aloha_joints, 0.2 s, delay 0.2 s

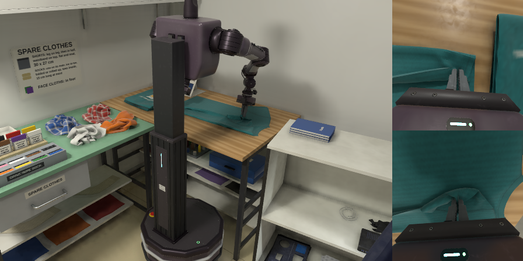R joints 70 5 -111 46 -68 8 132, 500 -79 850, -19 0 -98, 3 -100 0, 4. L joints 63 36 -104 42 -81 11 99, 396 389 839, -48 -1 -88, -3 100 0, 5. Torso joints 880. Base. Camera -1201 -1048 1661, 70 56 -43, 63 -78 2
[1.093, 0.625, -1.820, 0.741, -1.417, 0.198, 1.727, 0.04, 1.227, 0.083, -1.938, 0.800, -1.189, 0.145, 2.312, 0.04, 0.880, 0.000, 0.000, 0.000]

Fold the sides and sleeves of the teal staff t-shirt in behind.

[1.087, 0.521, -1.927, 0.580, -1.405, 0.313, 1.676, 0.05, 1.183, 0.004, -1.979, 0.640, -1.168, 0.199, 2.256, 0.05, 0.880, 0.000, 0.000, 0.000]
